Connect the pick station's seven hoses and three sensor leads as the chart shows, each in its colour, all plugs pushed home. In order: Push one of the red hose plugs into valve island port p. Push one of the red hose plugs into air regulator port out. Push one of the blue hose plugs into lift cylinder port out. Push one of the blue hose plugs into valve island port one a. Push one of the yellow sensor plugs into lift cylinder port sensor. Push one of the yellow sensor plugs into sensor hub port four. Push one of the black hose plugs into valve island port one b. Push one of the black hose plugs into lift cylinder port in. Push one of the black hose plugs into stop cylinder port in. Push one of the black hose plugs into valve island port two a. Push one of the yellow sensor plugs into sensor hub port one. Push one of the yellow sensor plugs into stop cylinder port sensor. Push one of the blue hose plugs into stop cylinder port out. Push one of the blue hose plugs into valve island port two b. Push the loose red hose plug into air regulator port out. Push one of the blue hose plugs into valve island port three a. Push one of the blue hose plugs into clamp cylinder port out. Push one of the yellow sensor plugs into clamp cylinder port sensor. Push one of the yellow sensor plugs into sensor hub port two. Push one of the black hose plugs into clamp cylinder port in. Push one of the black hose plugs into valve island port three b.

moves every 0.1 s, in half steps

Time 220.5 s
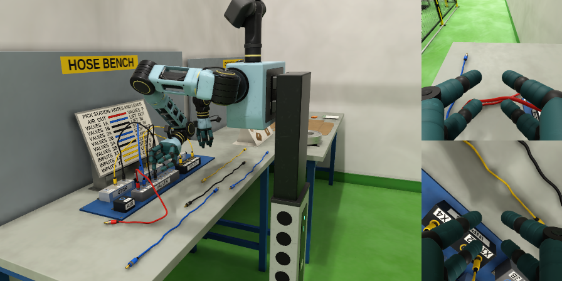C515 R493607642509600504538500407019t519482631i519518631m481518631r481481631e541520685 L450595534460539417410499543020t519518631i519482631m481482631r481518631e446518535

R537516515526456449500 L503506497
R534520515531456453500 L500506497
R531524515534456455500 L500506497
R530528514536458457500e408514442 L501504498
R527530514540458458500 L503504500
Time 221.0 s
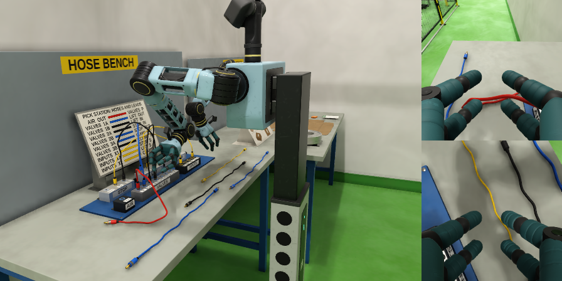C515 R501611646537587532566500424019t519482631i519518631m481518631r481481631e523521676 L450597534461539417410500543020t519518631i519482631m481482631r481518631e446519535

R525534513543460460500 L503504500
R523538513546460463500 L501504498
R523540513546462466500 L503504497
R520538514545466470500
R517536514543470473500 L501502498498500499500
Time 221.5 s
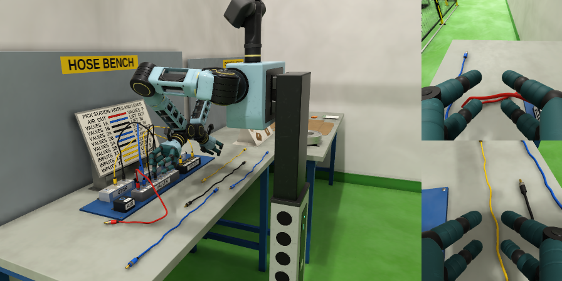C515 R506618651544559568584500446019t519482631i519518631m481518631r481481631e506531660 L450598534461539417410500543020t519518631i519482631m481482631r481518631e446520536

R512532510536476481500
R509524508530484486500
R505514504518490494500 L503500500
hold
hold
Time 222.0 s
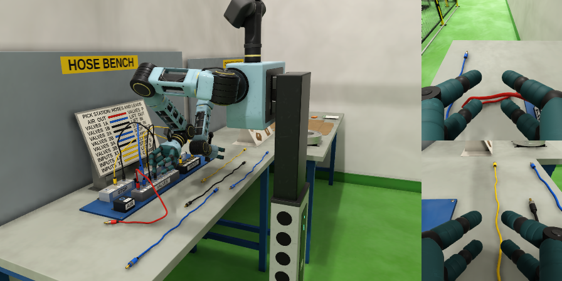C515 R507623653540539583590500457019t519482631i519518631m481518631r481481631e502541650 L450598534461539417410501543020t519518631i519482631m481482631r481518631e446520536

R503500500500500500500
hold
hold
hold
B498505500
B495515500
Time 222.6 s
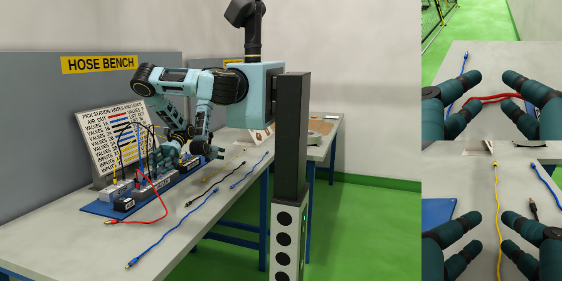C515 R507623652540539583590500457019t519482631i519518631m481518631r481481631e502541650 L450598534461539417410501543020t519518631i519482631m481482631r481518631e446520535

B491527500
B487537500
B483546500
B481554500
B479560499
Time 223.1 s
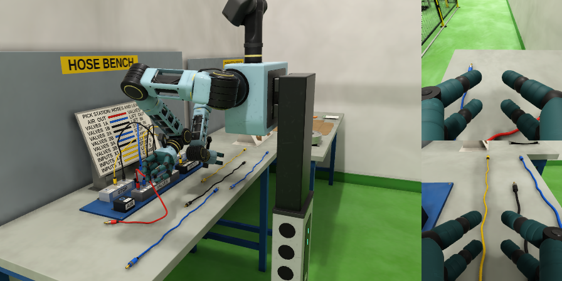C515 R505623628540539583590500457019t519482631i519518631m481518631r481481631e500541629 L448598509461539417410501543020t519518631i519482631m481482631r481518631e444520514

B478563499
B477564500
B478564500
B478561500
B480556500
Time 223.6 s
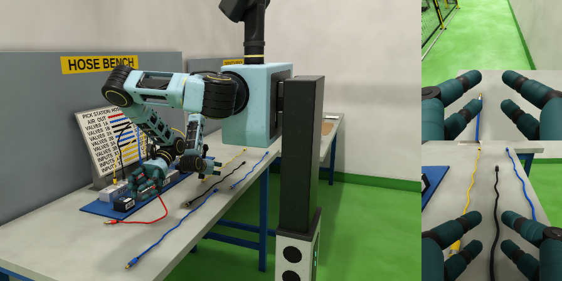C515 R501623593540539583590500456019t519482631i519518631m481518631r481481631e496541595 L444598475461539417410501543020t519518631i519482631m481482631r481518631e440520480

B482550500
B486542499
B489531499
B493520500
B496509500
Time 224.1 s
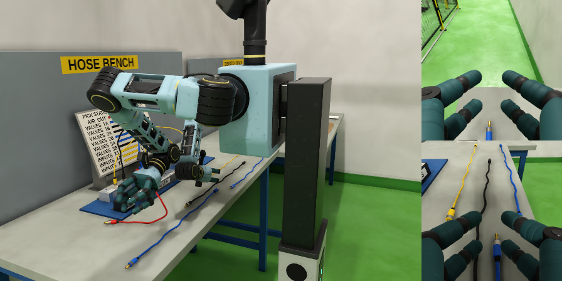C515 R499623575540539583590500456019t519482631i519518631m481518631r481481631e494541574 L442598457461539417410501543020t519518631i519482631m481482631r481518631e438520460

hold
hold
hold
hold
hold
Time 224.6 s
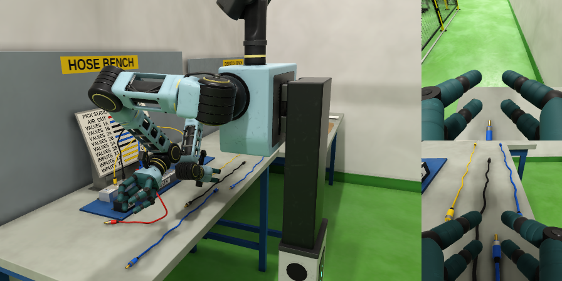C515 R499623576540539583590500456019t519482631i519518631m481518631r481481631e494541574 L442598458460539417410501543020t519518631i519482631m481482631r481518631e438520459

R502486494 L504514495
R504476495 L504532498
R504476495 L506558499
R505486494 L507578501502500501500
R504500493 L507592498
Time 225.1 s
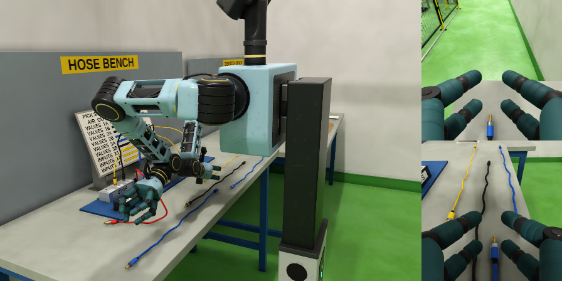C515 R500620575540539583590500456019t519482631i519518631m481518631r481481631e494539574 L443609457461539416410501543020t519518631i519482631m481482631r481518631e438527462

R504510493 L507592498
R505516494500502500500 L505580497
R504518495 L504560498
L504536498
R501506498 L503516500
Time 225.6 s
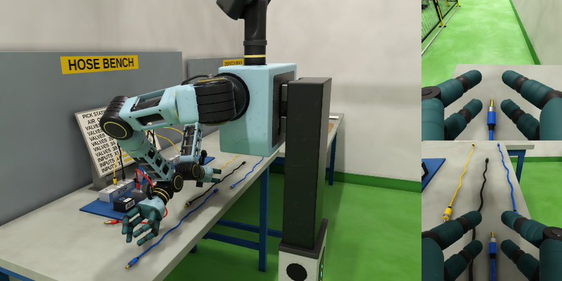C515 R500623574541539583590500456019t519482631i519518631m481518631r481481631e494541573 L443623457461539417410500543020t519518631i519482631m481482631r481518631e441539465

hold
hold
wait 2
R505512504 L503510500
R508524509500498500500 L503524503
R510542513 L505540504e518532520
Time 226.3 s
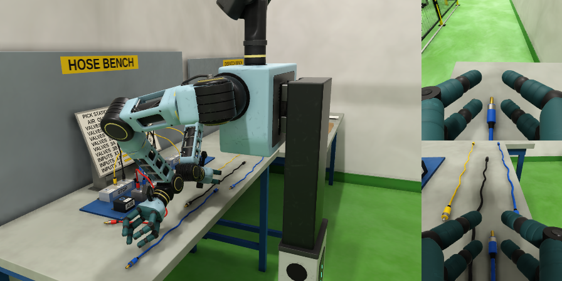C515 R500625575541539583590500456019t519482631i519518631m481518631r481481631e494543573 L443625457461539417410500543020t519518631i519482631m481482631r481518631e442541465

R510550513 L505550504500502500500e520540517
R510554510 L505552504e519548505
R506548505 L503548503e515552491
R504538501 L501538498
R501528498 L503530497
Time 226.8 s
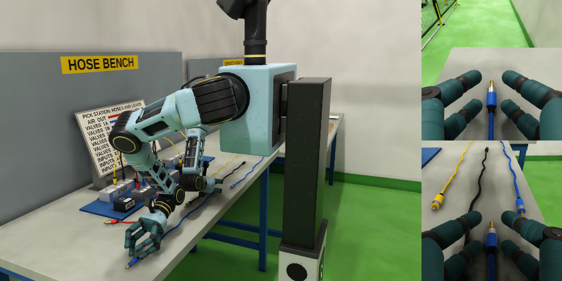C515 R502635577540539583590500456019t519482631i519518631m481518631r481481631e496550570 L444635458460539417410500543020t519518631i519482631m481482631r481518631e445551466

R501516498e505518497
Re506510502
hold
Rr500501500
hold
Rt500505500i500496500m500496500r500504500 Lt500495500i500506500m500505500r500495500
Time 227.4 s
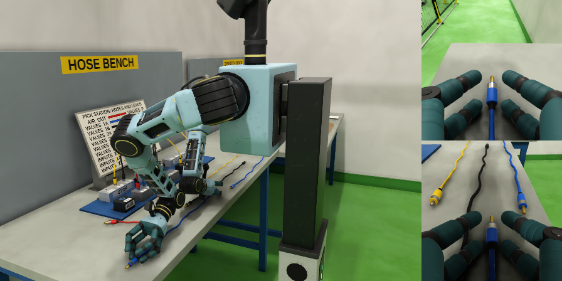C515 R502637577540539583590500456019t519482631i519518631m481518631r481481631e497552570 L444637458460539417410500544020t519518631i519482631m481482631r481518631e446552466

hold
R503500500t500505500i500496500r500505500 Lt500495500
Rt500504500i500496500m500495500r500505500 Lt500496500i500504500m500505500r500494500
Ri500496500m500495500r500505500 Lt500497499i500505498m500505498r500495498
Ri500499500m500498500r500502500 L501500498500500500500t500489495i500517492m500516493r500482492
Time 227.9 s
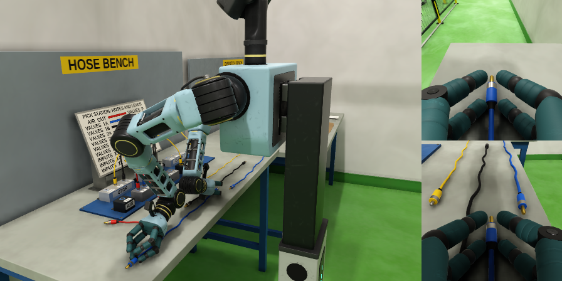C515 R502637577540539583590500456007t519489631i519512631m481514631r481486631e497552570 L444637458460539417410500544007t519512631i519489631m481487631r481515632e446552466

Rt500506498i500492497m500490497r500509497 Lt500482491i500527485m500526486r500472485
Rt500511495i500484493m500482492r500517492 Li500523487
Rt500511495i500483492m500481491r500518492 Lt500488494i500519489
Rt500496501i500504502m500500501r500499501 Lt500489495i500517491m500520490r500478489
Rt500495502m500500501 Lt500490495i500516491m500519490r500479489
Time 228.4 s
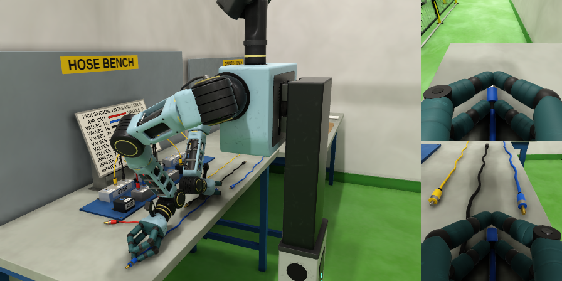C515 R502637577540539583590500456000t519494629i519506629m481510630r481490630e497552570 L444637458460539417410500544000t519507629i519496628m481491629r481510630e446552466

Rr500498502 Lt500491496i500515492m500518491r500480490
Li500514493m500517492r500481491
Rr500500501 Lt500492496i500513493m500516492r500482491
Lt500492497i500512494m500515493r500483492
Lt500493497i500511494r500484493
Rm500499500 Lm500514494r500485493
Lt500493497i500510495m500513494
Lt500510502i500490503m500504501r500495500
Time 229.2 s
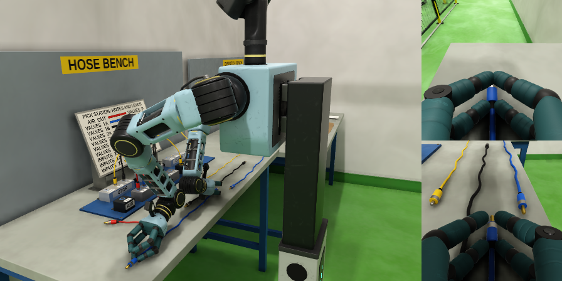C515 R502637577540539583590500456005t519489631i519510631m481511631r481489632e497552570 L444637458460539417410500544000t519507629i519496628m481491630r481510630e446552466

Rr500501499 Lt500521502i500488502m500506501r500491500
Li500488502m500508501r500492501
Rm500498499 Li500488501m500509499r500490499
Li500488501m500513496r500486495
Li500488501m500514493r500484493
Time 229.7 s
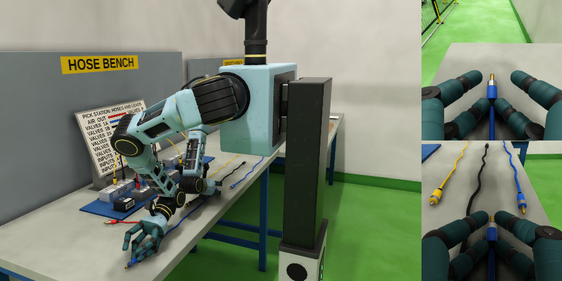C515 R502637577540539583590500456005t519489631i519510631m481511631r481489631e497552570 L444637458460539417410500544031t519528631i519481631m481491633r481510633e446552466

Li500491500m500512494r500486493
hold
hold
hold
Rt500491500i500509500m500494498r500506498
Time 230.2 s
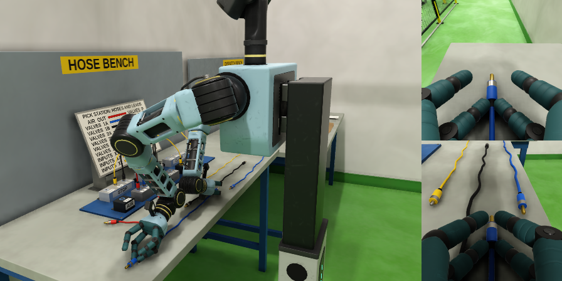C515 R502637577540539583590500456005t519489631i519511631m481511631r481489631e497552570 L444637458460539417410500544040t519528631i519472631m481491632r481510633e446552466

Rt500482500i500510500m500490497r500511497
Ri500511500m500487496r500513497
Ri500512500m500487496r500513496
Rm500486495r500514495
Rm500484493r500517492
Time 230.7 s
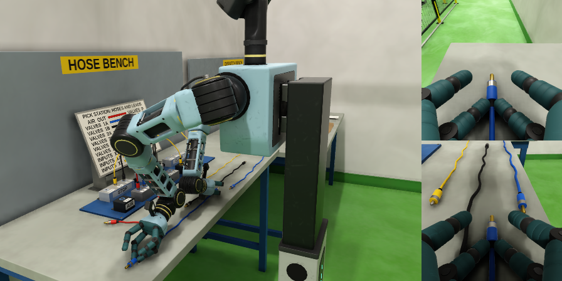C515 R502637576540539583590500456038t519472631i519526631m481510632r481490632e497552570 L444637458460539417410500544040t519528631i519472631m481491632r481510633e446552466

Ri500503500m500483492
hold
hold
R505496504489500504500m500483492 L499498494509500495500
R505492507480500509500e513472550 L499494492522500489500e469472459
R507484511463500516500e531454582 L496486489535500482500e450458420
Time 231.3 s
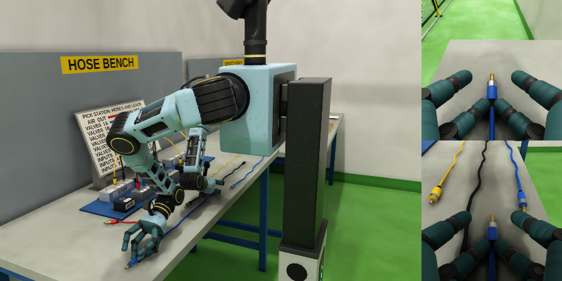C515 R502636577539547580590500457040t519471631i519528631m481510632r481491632e497550573 L444637458461547421410500544040t519528631i519472631m481491632r481510633e444550464

R507478511455500520500e551446604 L496478486546500478500e446454383
R508474512448500525500e577446618 L496474486552498475500e452454357
R510470510447502526500e604454619 L496470486556498473500e467458338
R507456511446502528500e629456617 L496456486556500473500e486458325
R505434509444502527500e654456609 L495434488557500475500e509452316
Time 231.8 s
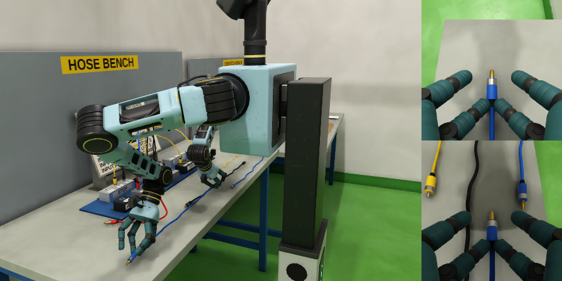C515 R503631579527579555590499456040t519471631i519528631m481510632r481491632e514539597 L443631456474580445410501544040t519528631i519472631m481491632r481510633e435541434

R503408505444500527500e671448591 L496408492556500476500e528440318
R502388501446500528500 L500388497556500476500
R500376497446500528500 L503378503554500475500
R496376492447500526500 L505376509556500473500
R493388484447500526500 L509388515554500475500
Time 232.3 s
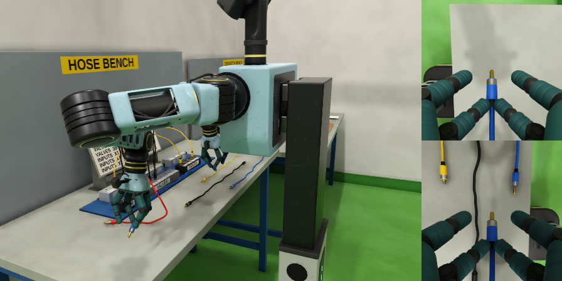C515 R502607577509598518590500457040t519471631i519528631m481510632r481491632e551528611 L444607457492598483410500544040t519528631i519472631m481491632r481510633e445528397

R491406480450500523500 L509404520552500475500
R491432480457500521500 L509432520543500479500
R491454482466500516500 L506456518534500484500
L505478512520500491500
R497490495
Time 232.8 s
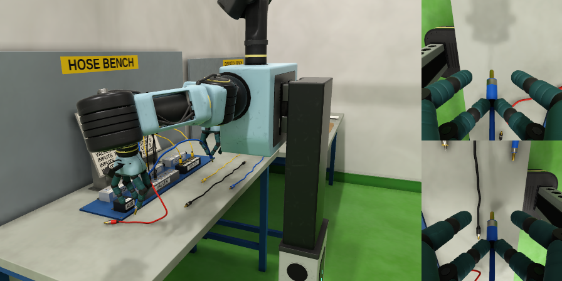C515 R500595573496600492590500457040t519471631i519528631m481510632r481491632e570526609 L446595462504599509410500544040t519528631i519472631m481491632r481510633e459526383

L502496501504500498500
hold
hold
hold
R503498500499500502500
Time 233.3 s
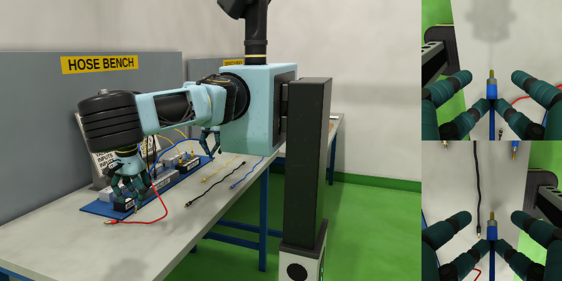C515 R500595573496600492590500456040t519471631i519528631m481510632r481491632e570526609 L445595462505599510410500544040t519528631i519472631m481491632r481510633e459526382

B501497500
B504489500
B508477500
B512465500
B515454500
